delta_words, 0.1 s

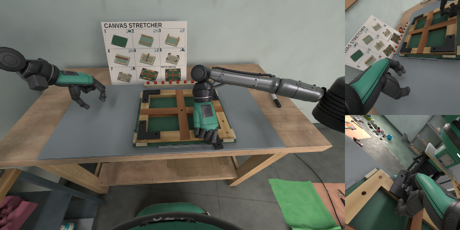R 126 425 264, 1 100 0, 17 0 -99, 18, tips 17 23 106, 17 69 108, 6 43 74, -10 41 66, -22 39 60. L -286 338 347, 1 100 -1, -67 0 -74, 41, tips 15 -18 124, 24 -74 125, 6 -75 126, -10 -40 66, -21 -39 59. Base. Head -3 46. Camera 463, 0 77 64, 100 0 0

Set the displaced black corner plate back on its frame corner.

R right 0 close 5t500502500i500495500m500500500l500500500 L right 0t500500500i500500500r500500500l500500500 B500500500 E500500
